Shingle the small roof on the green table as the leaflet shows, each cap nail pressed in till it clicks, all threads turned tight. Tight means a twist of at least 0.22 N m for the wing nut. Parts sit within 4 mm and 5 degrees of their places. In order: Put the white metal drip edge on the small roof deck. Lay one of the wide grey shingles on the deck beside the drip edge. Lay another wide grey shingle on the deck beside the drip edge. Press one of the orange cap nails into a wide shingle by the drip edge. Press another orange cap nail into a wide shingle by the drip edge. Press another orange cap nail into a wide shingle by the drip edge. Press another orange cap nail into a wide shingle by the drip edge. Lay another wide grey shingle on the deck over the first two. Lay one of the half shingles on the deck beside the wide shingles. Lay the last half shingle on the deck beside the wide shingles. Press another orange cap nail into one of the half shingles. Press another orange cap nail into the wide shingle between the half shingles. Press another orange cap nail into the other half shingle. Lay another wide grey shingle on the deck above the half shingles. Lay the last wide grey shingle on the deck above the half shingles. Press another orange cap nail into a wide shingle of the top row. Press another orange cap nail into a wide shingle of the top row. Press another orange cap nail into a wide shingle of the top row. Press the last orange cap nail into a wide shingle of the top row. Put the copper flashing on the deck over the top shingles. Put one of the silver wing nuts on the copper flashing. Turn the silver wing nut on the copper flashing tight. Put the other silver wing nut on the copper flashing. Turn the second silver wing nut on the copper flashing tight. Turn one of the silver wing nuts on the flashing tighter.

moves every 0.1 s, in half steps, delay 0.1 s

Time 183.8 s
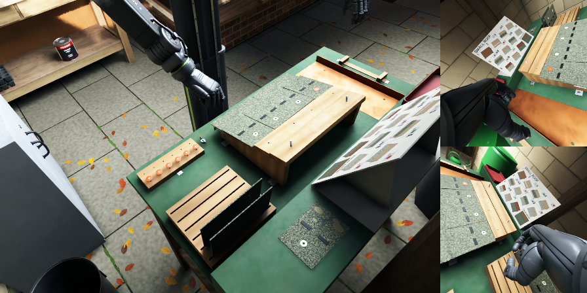C550 R481637401500600500594500467005t514527591i515552592m505536562r491534555l482533550e416533418 L605637509500600500481500598060t512497605i518425605m503424605r490424602l477424591e592555596

hold
hold
hold
B498499499
B493495494
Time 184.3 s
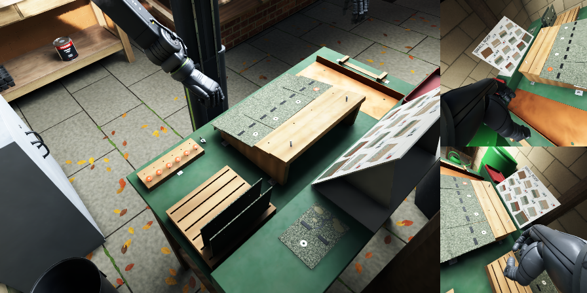C550 R480637401500600500594500467005t514527591i515552592m505536562r491534555l482533550e416533418 L605637509500600500481500598060t512497605i518425605m503424605r490424602l477424591e592555596

B485490488
B477485482
B469480476
B461475471
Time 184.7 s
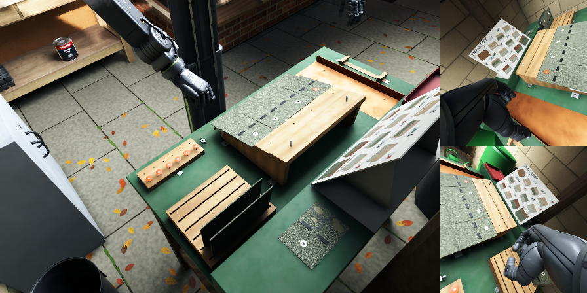C550 R464637404499600500593501463005t514527591i515552592m505536562r491534555l482533550e400533425 L594637506499600500486500599060t512497605i518425605m503424605r490424602l477424591e585554593

B455472466
B450469462
B445466458
B442464455
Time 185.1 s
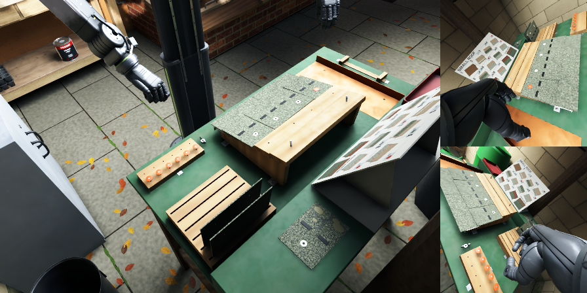C550 R433637413500600500589501454005t514527591i515552592m505536562r491534555l482533550e367533442 L571637502500600500495500600060t512497605i518425605m503424605r490424602l477424591e568555589

B440463454
B439463453
B439463454
B440463455
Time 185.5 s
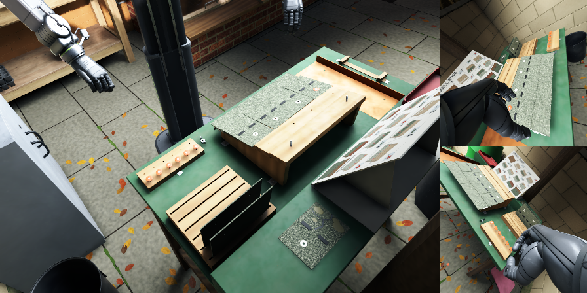C550 R389638430500600500582500443005t514527591i515552592m505536562r491534555l482533550e328533467 L539637500500600500509500600060t512497605i518425605m503424605r490424602l477424591e548555586

R502498502 B443464457
B447467459
B452470463
L504502501 B458474467
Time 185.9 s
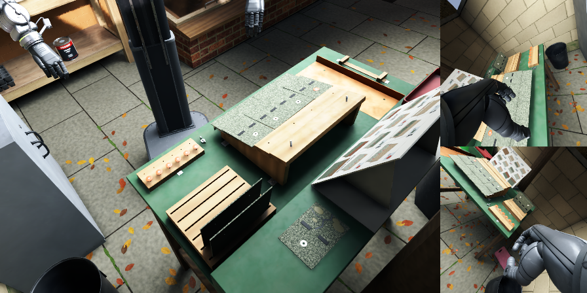C550 R348638453500600500573500432005t514527591i515552592m505536562r491534555l482533550e297533494 L505636502500600500522500598060t512497605i518425605m503424605r490424602l477424591e529555586

B464478472
B472482478
B480486485
B488492491
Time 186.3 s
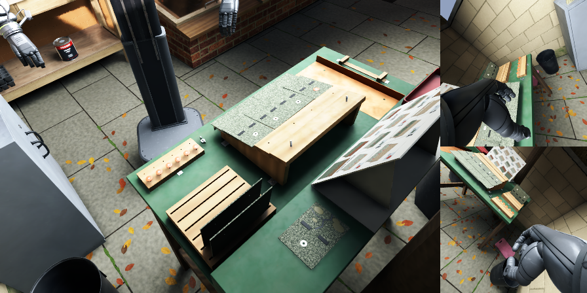C550 R330637466500600500569500427005t514527591i515552592m505536562r491534555l482533550e281533511 L491636505500600500528500596060t512497605i518425605m503424605r490424602l477424591e519555587

hold
hold
hold
hold
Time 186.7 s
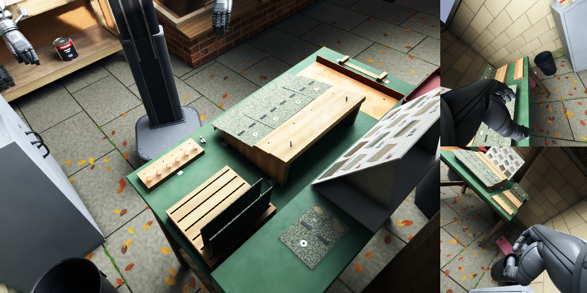C550 R328638468500600501568501427005t514527591i515552592m505536562r491534555l482533550e279533513 L489637505500600500529500596060t512497605i518425605m503424605r490424602l477424591e518555587

hold
hold
hold
R500504500 L500504502
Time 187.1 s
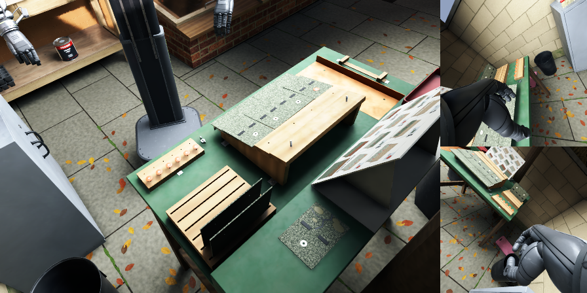C550 R328637468500600500568500427005t514527591i515552592m505536562r491534555l482533550e279533513 L489637505500600500529500596060t512497605i518425605m503424605r490424602l477424591e518555588

R500510500e500512498 L500512500e500514500
R500518500e500520500 L500520500e500522500
R500526502e502528502 L500526502e500530500
R499534504e502536500 L499532504e500536500
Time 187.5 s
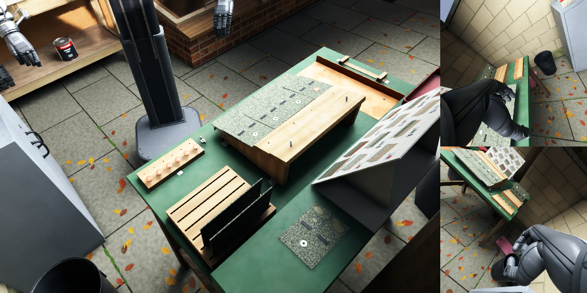C550 R328640468500600500568501427005t514527591i515552592m505536562r491534555l482533550e279536513 L489640505500600500529500596060t512497605i518425605m503424605r490424602l477424591e518558587

R499542504e502542498 L499540504e500544500
R500550502e500550498 L500550502e500552498
R500558502e498558498 L500558500e500560498
R500564502e497566495 L500564500e500566498
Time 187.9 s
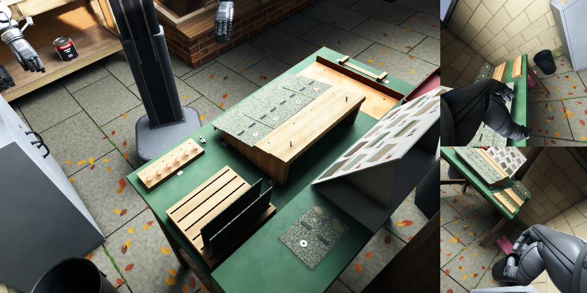C550 R328647468500600500568500427005t514527591i515552592m505536562r491534555l482533550e279544513 L489646505500600500529500596060t512497605i518425605m503424605r490424602l477424591e518566587

R500562502e497562495 L500562502e500562498
R500556502e498556498 L497556503e500556498
R500550502e500552500 L497550503e500552500
R500550502e502550500 L497550503e500552500
